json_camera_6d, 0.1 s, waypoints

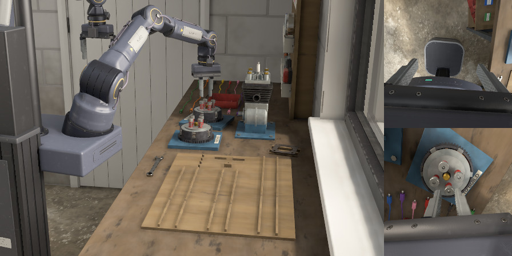R 57 -141 2189, 0 95 32, -98 7 -21, 25. L -349 -266 2014, 0 95 31, 94 11 -31, 110. Base. Camera 668, 0 -95 -31
{"right": {"position": [0.057, -0.141, 2.189], "rotation": [0.217, 0.308, -0.926, -0.976, 0.070, -0.206], "gripper": 0.025}, "left": {"position": [-0.349, -0.266, 2.014], "rotation": [0.332, -0.292, 0.897, 0.943, 0.108, -0.315], "gripper": 0.110}, "base": [0.000, 0.000, 0.000]}

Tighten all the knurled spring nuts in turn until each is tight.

{"right": {"position": [0.065, -0.146, 2.184], "rotation": [0.581, 0.258, -0.772, -0.814, 0.183, -0.552], "gripper": 0.025}, "left": {"position": [-0.348, -0.266, 2.014], "rotation": [0.332, -0.293, 0.896, 0.943, 0.107, -0.315], "gripper": 0.110}, "base": [0.000, 0.000, 0.000]}
